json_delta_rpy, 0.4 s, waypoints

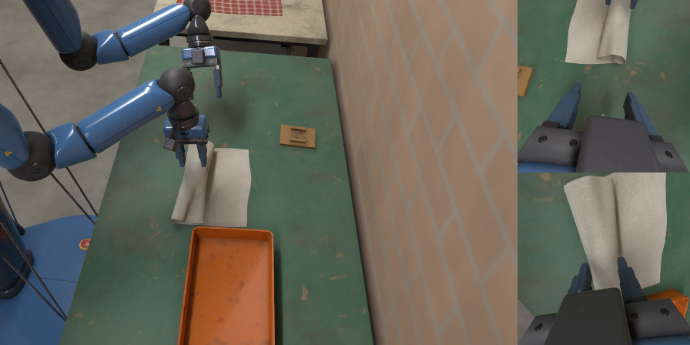R 483 57 857, 14 0 -99, 99 4 13, 42. L 476 274 885, 19 -61 -77, -98 -4 -21, 68. Camera 641 -739 1708, 0 68 -74, 99 9 8

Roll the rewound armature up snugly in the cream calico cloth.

{"right": {"position": {"x": -32.5, "y": -1.8, "z": -12.2}, "rotation": {"roll": 0.3, "pitch": -6.4, "yaw": 0.2}, "grip": 0.17}, "left": {"position": {"x": 0.0, "y": -0.1, "z": 0.0}}}
